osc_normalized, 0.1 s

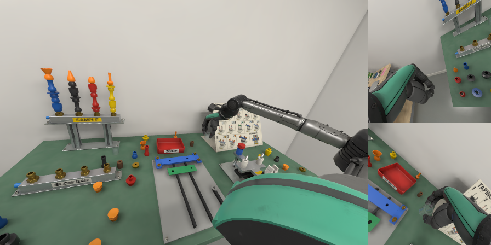R 375 -598 145, -1 -1 -100, 90 -43 -1, 25, tips 15 27 124, 24 68 126, 7 66 125, -10 43 56, -22 41 51. L 525 223 214, -1 1 -100, -99 17 1, 0, tips 12 -38 123, 19 -48 125, 6 -44 68, -10 -41 60, -22 -40 55. Base. Head -50 17. Camera 141 -71 431, 55 -73 -40, -75 -64 13

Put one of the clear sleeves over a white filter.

[-0.119, 0.014, 0.034, 0.002, -0.003, 0.121, 0.80, 0.000, 0.000, 0.000, 0.000, 0.000, 0.000, 0.000, 0.000, 0.000, 0.000, 0.000, 0.000, 0.000, 0.000, 0.000, 0.000, 0.000, 0.000, 0.000, 0.000, 0.000, 1.00, 0.000, 0.000, 0.000, 0.000, 0.000, 0.000, 0.000, 0.000, 0.000, 0.000, 0.000, 0.000, 0.000, 0.000, 0.000, 0.000, 0.000, 0.000, 0.000, 0.000]
